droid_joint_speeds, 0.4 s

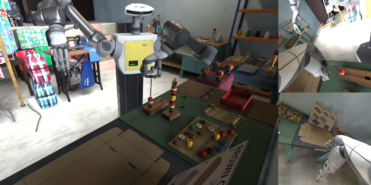R joints 30 147 -46 117 -33 34 162, 423 -473 1079, 0 0 -100, 100 0 0, 104, tips 9 -10 133, 25 112 135, 7 113 135, -11 113 131. L joints 84 28 -45 95 109 -86 -30, 549 -91 1014, 0 0 -100, 43 90 0, 12, tips 17 -32 123, 18 -72 123, 7 -47 75, -11 -45 67. Torso joints 584. Base. Camera 1236 -409 1305, -84 31 -44, 34 94 1

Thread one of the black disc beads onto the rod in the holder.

[0.00, 0.00, 0.00, 0.00, 0.00, 0.00, 0.00, 0.00, 0.000, 0.000, 0.000, 0.000, 0.000, 0.000, 0.000, 0.000, 0.000, 0.000, 0.000, 0.000, -0.03, 0.04, 0.01, 0.09, 0.01, 0.01, 0.04, 0.92, 0.000, 0.000, 0.000, 0.000, 0.000, 0.000, 0.000, 0.000, 0.000, 0.000, 0.000, 0.000, 0.000, 0.000, 0.000, 0.000]
